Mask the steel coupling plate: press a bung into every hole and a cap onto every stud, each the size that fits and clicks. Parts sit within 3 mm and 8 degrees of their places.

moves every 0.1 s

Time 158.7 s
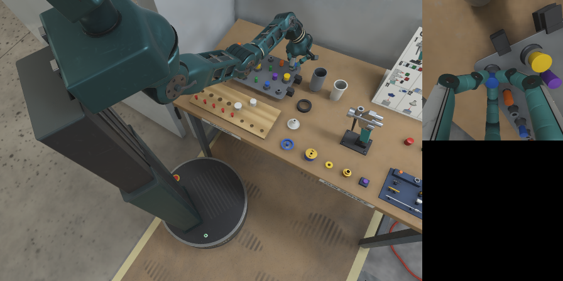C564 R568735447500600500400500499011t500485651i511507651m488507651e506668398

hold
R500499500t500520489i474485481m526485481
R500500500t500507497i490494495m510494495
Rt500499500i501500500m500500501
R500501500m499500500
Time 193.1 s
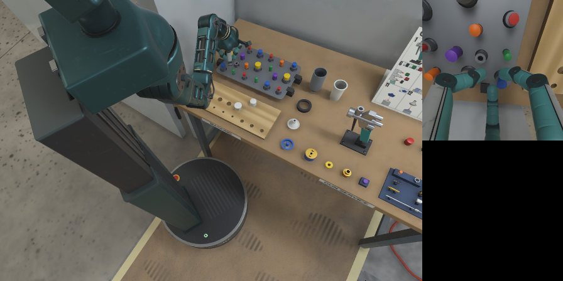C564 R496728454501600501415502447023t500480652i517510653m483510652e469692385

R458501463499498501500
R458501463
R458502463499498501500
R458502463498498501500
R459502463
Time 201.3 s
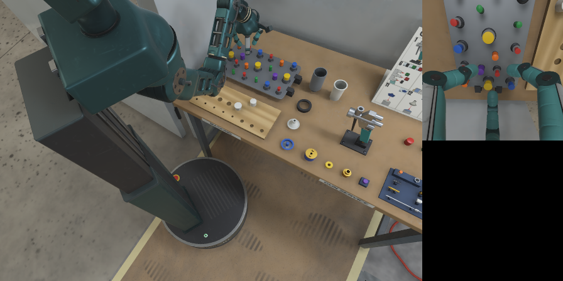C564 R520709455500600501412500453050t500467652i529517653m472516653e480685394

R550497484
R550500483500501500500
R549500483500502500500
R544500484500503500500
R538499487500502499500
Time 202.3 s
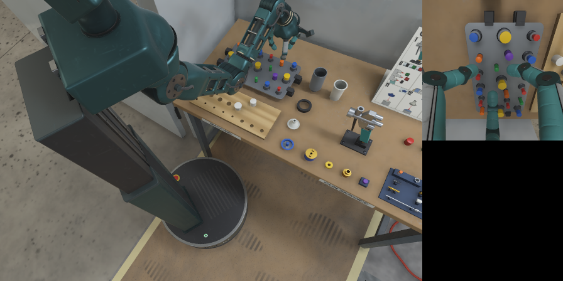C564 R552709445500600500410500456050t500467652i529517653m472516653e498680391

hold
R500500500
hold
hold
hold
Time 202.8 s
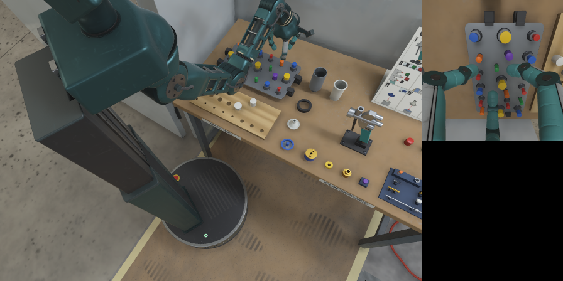C564 R552709445500600500410500456050t500467652i529517653m472516653e497680391

done
